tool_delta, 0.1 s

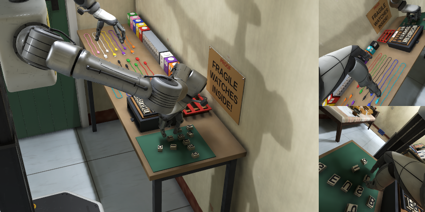R 46 1010 1315, -3 100 -1, -91 -3 -41, 17, tips 15 27 134, 16 75 136, 7 47 80, -11 43 71. L -235 810 1774, 0 100 0, -100 0 8, 104, tips 9 10 133, 25 -112 135, 6 -113 135, -11 -113 131. Base. Camera 1048, 0 56 83, 100 0 0

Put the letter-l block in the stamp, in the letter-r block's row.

R499501518500500500501t500499500i500500500m499500499r500500500 L500500500500500500500 B500500500
